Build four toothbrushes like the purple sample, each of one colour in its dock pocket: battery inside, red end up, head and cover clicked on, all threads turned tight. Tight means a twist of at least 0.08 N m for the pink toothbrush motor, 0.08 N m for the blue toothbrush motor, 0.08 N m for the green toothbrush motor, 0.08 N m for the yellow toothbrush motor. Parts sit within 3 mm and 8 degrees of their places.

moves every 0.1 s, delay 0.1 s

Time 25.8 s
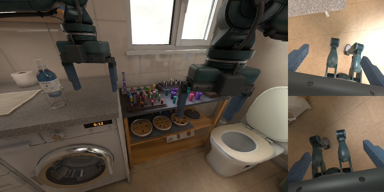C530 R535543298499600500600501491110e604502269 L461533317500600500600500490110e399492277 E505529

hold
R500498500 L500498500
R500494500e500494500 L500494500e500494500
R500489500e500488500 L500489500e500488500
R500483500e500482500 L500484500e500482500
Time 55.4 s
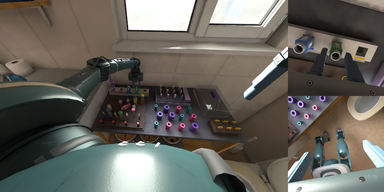C547 R563537276499600500585501447110e611495219 L483634402500600500600500492037e447554341 E532547

L498488459500496500500
L499490454499496500500
L499492454499496500500
L498493456499496500500
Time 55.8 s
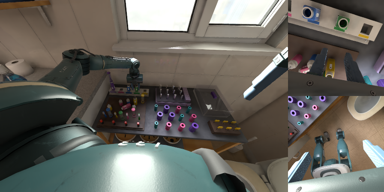C547 R563537276499600500585501447110e611495219 L482628383500600500600500498037e426546338 E532547

L499494464499496499500
L499496473
L500498485500499500500
hold
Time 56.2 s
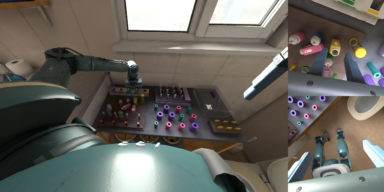C547 R563537276499600500585501447110e611495219 L481626370500600500600500502037e420544336 E532547

hold
L500500500499500500500
hold
hold
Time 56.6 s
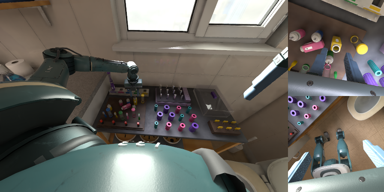C547 R563537276499600500585501447110e611495219 L481625369500600500600500502037e419544335 E532547

L500511500
L500522500500501500500
L500528500
L500527500500501500500e509507503
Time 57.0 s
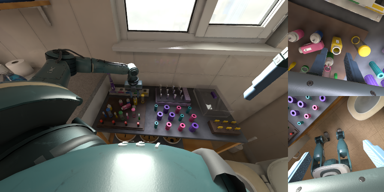C547 R563537276499600500585501447110e611495219 L481630369500600500600500502037e420546336 E532547

L499522501
L500515501
L500508500
L500503500
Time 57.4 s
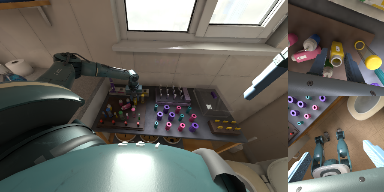C547 R563537276499600500585501447110e611495219 L481639369500600500600500501037e423549336 E532547

hold
hold
L500500500500500500486
hold
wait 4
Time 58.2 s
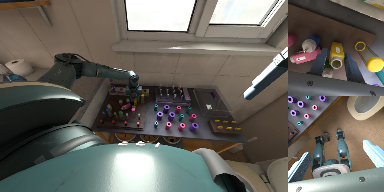C547 R563537276499600500585501447110e611495219 L481640369500600500600500501037e424549336 E532547

hold
hold
L500497500
L500485500
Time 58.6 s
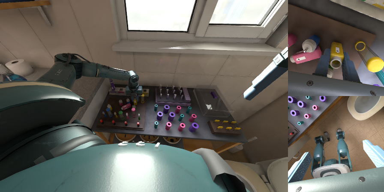C547 R563537276499600500585501447110e611495219 L481640369500600500600500501025e424549336 E532547

L501471502
L506463509
L511464518500501500500
L517479530500503500500
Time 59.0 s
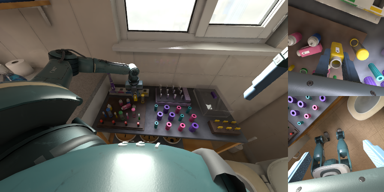C547 R563537276499600500585501447110e611495219 L483626373500600500600500501025e423545337 E532547

L522496539500503500500
L524507542500503500500e548508513
L524509543500504501500e554510509
L522508540501503500500e555513506
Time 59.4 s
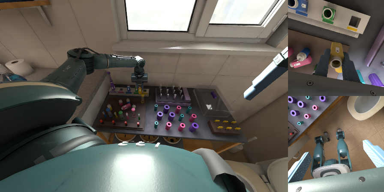C547 R563537276499600500585501447110e611495219 L492626388500600499600500496025e436546340 E532547

L519509534501503500500
L513511525
L509514516
L504511508501501500500
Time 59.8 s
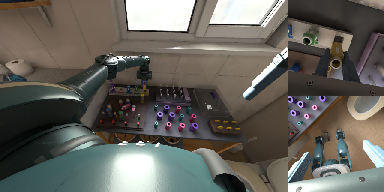C547 R563537276499600500585501447110e611495219 L499631400500600499600500493025e458553341 E532547

L501505503
hold
hold
L501502500501501500500
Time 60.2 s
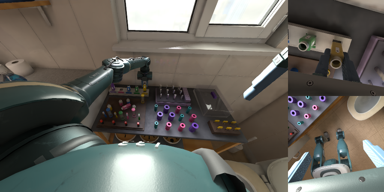C547 R563537276499600500585501447110e611495219 L500633402500600500600500492025e465556339 E532547

L501503500
L500507500500501500500
L500510500
L500512500
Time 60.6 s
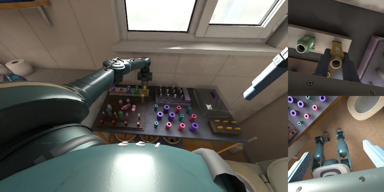C547 R563537276499600500585501447110e611495219 L500635402500600500600500490025e465556339 E532547

L500512501
L500512500e530514489
L500511498500500501500e534513485
L498508497500500501497
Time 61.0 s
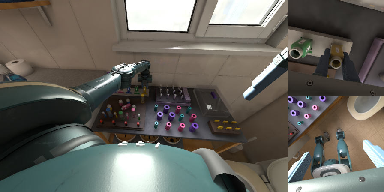C547 R563537276499600500585501447110e611495219 L500640402500600500600500491025e477562334 E532547

hold
hold
hold
hold
hold
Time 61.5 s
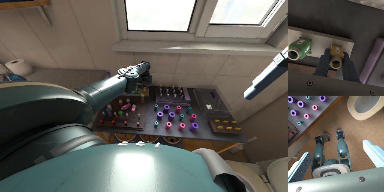C547 R563537276499600500585501447110e611495219 L500641401500600500600500490024e480563333 E532547

L499500499500500500513
hold
hold
hold
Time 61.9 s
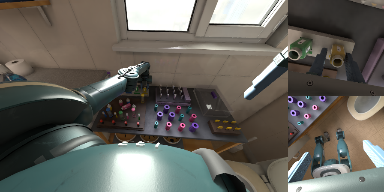C547 R563537276499600500585501447110e611495219 L500641401500600500600500490037e480563333 E532547

L501497502e489496505
L501492503e472490513
L499486501e461485518
L499479499500500500500
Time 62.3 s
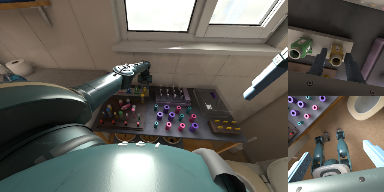C547 R563537276499600500585501447110e611495219 L500639402500600500600500490037e474561335 E532547

L496476495
L490478488
L485480483
L480483479
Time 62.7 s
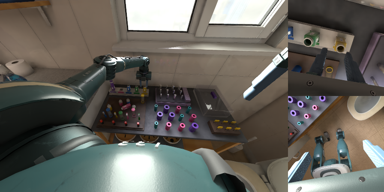C547 R563537276499600500585501447110e611495219 L497629399499600501600501491037e457553341 E532547

L474491470
L467498462e444488493
L464501459
L464501459
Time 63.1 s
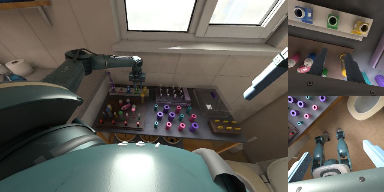C547 R563537276499600500585501447110e611495219 L484626385499600501600501491037e433547340 E532547

L464501460
L463502460498500500500
L463502460
L464501460499500500500
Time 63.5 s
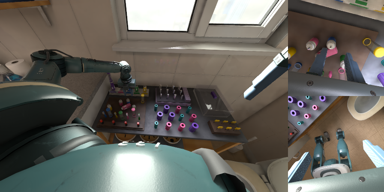C547 R563537276499600500585501447110e611495219 L467626367500600500600500491037e408544329 E532547

L463501460
L463501460
L463501460
L463501460
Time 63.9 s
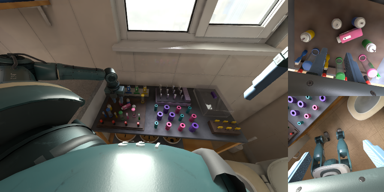C547 R563537276499600500585501447110e611495219 L453626352500600501600500491037e395542318 E532547

L463501460499499500500
Re500500501 L464501462e474490456
L464501463
L469503467
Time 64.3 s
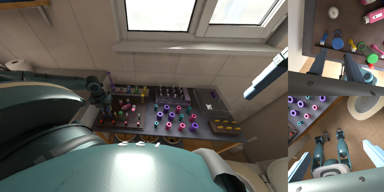C547 R563537276499600500585501447110e611495219 L435627333500600500600500492037e380537295 E532547

L478510476
L488513486
L495508495
L498502499
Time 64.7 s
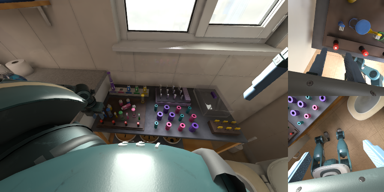C547 R563537276499600500585501447110e611495219 L429630326500600500600500492037e378535289 E532547

hold
L500500500
L500505500500500500489
L501516501
L501523501
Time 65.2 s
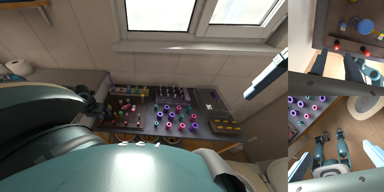C547 R563537276499600500585501447110e611495219 L429632326500600500600500492030e378535289 E532547

L501523501
L501517501
L501508500
L500502500
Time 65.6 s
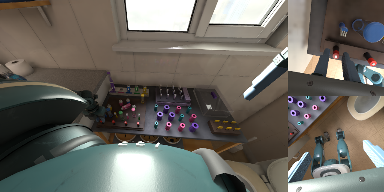C547 R563537276499600500585501447110e611495219 L429640326500600500600500492026e380537296 E532547

hold
hold
L500500500500500500484
hold
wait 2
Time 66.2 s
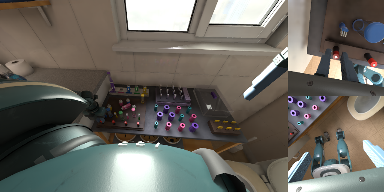C547 R563537276499600500585501447110e611495219 L429641326500600500600500492014e381537297 E532547

hold
hold
L500493500500500500497
L500477500e493496483
L501462501e490496473
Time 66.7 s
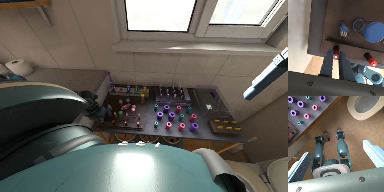C547 R563537276499600500585501447110e611495219 L429638326500600500600500492013e379536293 E532547

L503451505
L507452514
L514465530
L520480543
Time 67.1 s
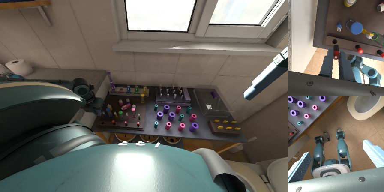C547 R563537276499600501585501447110e611495219 L431619331500600500600500492013e378535289 E532547

L523491550
L525497552
L525499552
L524499552
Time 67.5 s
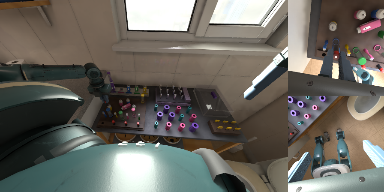C547 R563537276499600501585501447110e611495219 L440616349500600499600500492013e384538304 E532547

L523499552501500500500
L524499552e534503538
L523499551
L523497552
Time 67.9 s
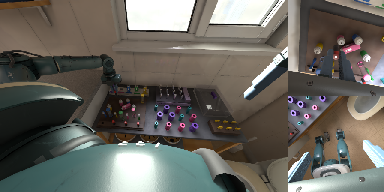C547 R563537276499600501585501447110e611495219 L450615371500600499600500492013e398541321 E532547

L523499551
L523500551
L521503548
L518508540
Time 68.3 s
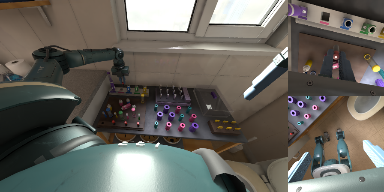C547 R563537276499600501585501447110e611495219 L460615393500600499600500492013e417543334 E532547

L511516524
L503519511
L499512504
hold
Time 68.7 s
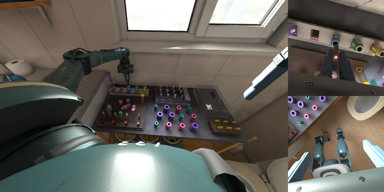C547 R563537276499600500585501447110e611495219 L466620404500600499600500492013e433548340 E532547

hold
hold
L499501500
L499502500
L499504500
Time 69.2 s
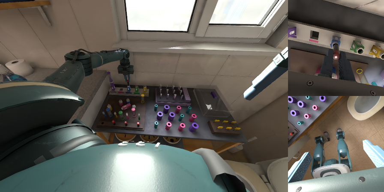C547 R563537276499600500585501447110e611495219 L466621405500600500600500492013e433548340 E532547

L499505500
L500506500
L500506500
L500506500
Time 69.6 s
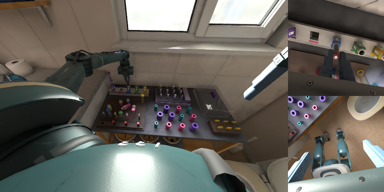C547 R563537276499600500585501447110e611495219 L465624405500600500600500492013e434550340 E532547

L500506500
L500506500
L500505500
L500505500
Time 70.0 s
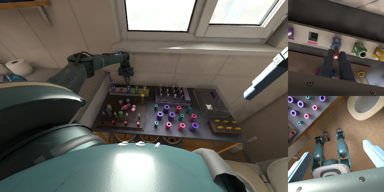C547 R563537276499600500585501447110e611495219 L465626405500600500600500492013e435551339 E532547

L500506500
L500506500
L500506500
L500506500
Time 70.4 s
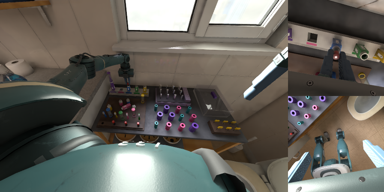C547 R563537276499600500585501447110e611495219 L465628405500600500600500492013e435552339 E532547

L500506500
L500505500e503499501
L500505500
L500505500
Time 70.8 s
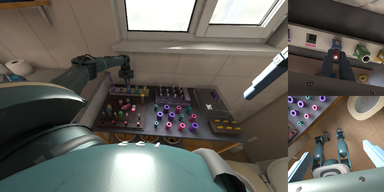C547 R563537276499600500585501447110e611495219 L465631405500600500600500492013e437553340 E532547

hold
hold
L500500501500500500513
hold
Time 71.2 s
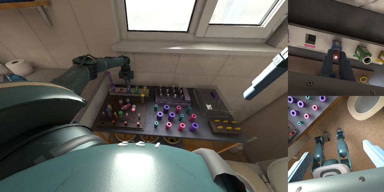C547 R563537276499600500585501447110e611495219 L465632405500600500600500492013e437553340 E532547

L500500500
hold
L500498499
L499488495
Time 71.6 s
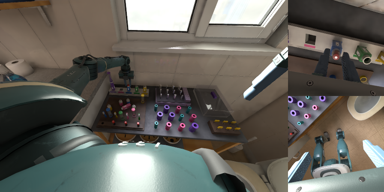C547 R563537276499600500585501447110e611495219 L465632405500600500600500492026e437553340 E532547

L497478488
L494482472
L492493458
L490500450
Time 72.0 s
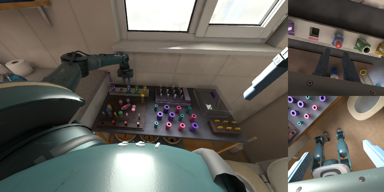C547 R563537276499600500585501447110e611495219 L464626399500600500600500492026e427549338 E532547

L490501449
L490502449
L490502449e469491480
L490502449
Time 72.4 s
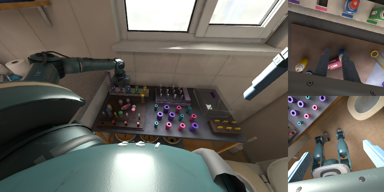C547 R563537276499600500585501447110e611495219 L460626378500600501600500492026e408546329 E532547

L491501450
L490501449
L490501450
L490501450
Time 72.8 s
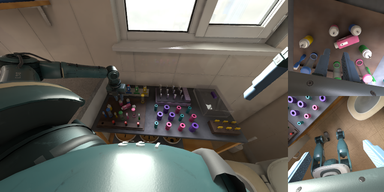C547 R563537276499600500585501447110e611495219 L455626356500600501600500492026e396542319 E532547

L491501450
L491501451
L491502455
L493508467
